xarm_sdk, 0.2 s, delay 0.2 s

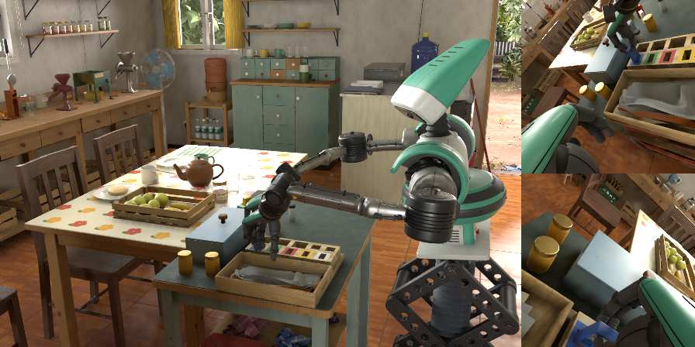R 573 101 908, 1 -2 -100, 100 -3 1, 11, tips 15 33 124, 23 59 126, 6 59 125, -10 43 56, -22 42 51. L 412 417 1003, 0 -1 -100, -78 63 0, 57, tips 15 -11 124, 24 -83 125, 6 -83 125, -10 -40 66, -22 -39 59. Base. Camera -70 1591 1594, 37 -88 -29, -92 -38 -2
right.set_servo_cartesian([573.3, 100.9, 907.7, 179.6, 0.9, 88.0])
right.set_gripper_position(101)
right.move_thumb(15.3, 32.5, 124.3)
right.move_index(23.5, 58.7, 125.6)
right.move_middle(6.4, 59.2, 125.5)
right.move_ring(-10.0, 43.2, 55.7)
right.move_little(-21.9, 42.1, 51.2)
left.set_servo_cartesian([412.3, 416.9, 1003.1, -179.8, -0.5, -129.2])
left.set_gripper_position(502)
left.move_thumb(14.6, -11.1, 124.3)
left.move_index(23.8, -82.6, 125.3)
left.move_middle(6.4, -82.9, 125.4)
left.move_ring(-9.8, -40.0, 66.1)
left.move_little(-21.6, -38.7, 59.2)
base.move(0.0, 0.0, 0.0)

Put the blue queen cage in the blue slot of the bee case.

right.set_servo_cartesian([573.4, 101.2, 898.0, 179.6, 0.9, 88.0])
right.set_gripper_position(0)
right.move_thumb(16.1, 45.5, 120.9)
right.move_index(22.8, 51.5, 122.7)
right.move_middle(6.0, 53.1, 123.0)
right.move_ring(-10.1, 43.5, 55.5)
right.move_little(-21.3, 41.3, 51.7)
left.set_servo_cartesian([412.3, 416.8, 1003.1, -179.8, -0.5, -129.2])
left.set_gripper_position(505)
left.move_thumb(14.8, -11.5, 124.3)
left.move_index(23.8, -82.8, 125.3)
left.move_middle(6.4, -83.1, 125.4)
left.move_ring(-9.9, -40.1, 65.7)
left.move_little(-21.1, -38.8, 58.5)
